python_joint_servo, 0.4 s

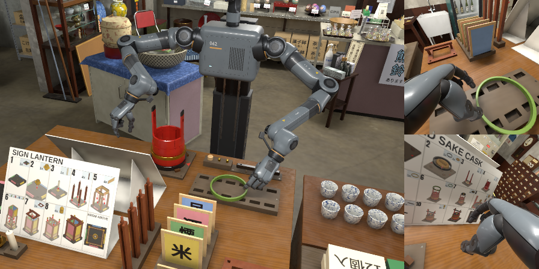R joints 27 79 -48 121 33 -73 93, 549 -339 185, 1 2 -100, 82 -57 0, 27, tips 17 16 124, 26 76 125, 6 44 75, -13 41 66. L joints 28 63 -48 99 67 -35 42, 593 229 91, -11 -46 -88, -99 5 10, 29, tips 17 -15 124, 26 -77 125, 6 -44 75, -13 -40 66. Torso joints 739. Base. Camera 1661 328 938, -82 -23 -51, -29 96 4
right.servo_j([0.476, 1.386, -0.839, 2.120, 0.580, -1.276, 1.629])
right.gripper.move(0.027)
right.move_thumb(0.017, 0.016, 0.124)
right.move_index(0.026, 0.076, 0.125)
right.move_middle(0.006, 0.044, 0.075)
right.move_ring(-0.013, 0.041, 0.066)
left.servo_j([0.480, 1.105, -0.843, 1.724, 1.167, -0.613, 0.741])
left.gripper.move(0.029)
left.move_thumb(0.017, -0.015, 0.124)
left.move_index(0.026, -0.077, 0.125)
left.move_middle(0.006, -0.044, 0.075)
left.move_ring(-0.013, -0.040, 0.066)
torso.move(0.739)
base.move(0.000, 0.000, 0.000)

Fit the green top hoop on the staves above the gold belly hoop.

right.servo_j([0.687, 1.072, -0.924, 2.065, 0.537, -1.513, 1.672])
right.move_middle(0.006, 0.044, 0.074)
left.servo_j([0.482, 1.085, -0.848, 1.672, 1.238, -0.578, 0.657])
left.gripper.move(0.021)
left.move_thumb(0.017, -0.017, 0.123)
left.move_index(0.026, -0.071, 0.124)
left.move_middle(0.006, -0.044, 0.074)
torso.move(0.738)
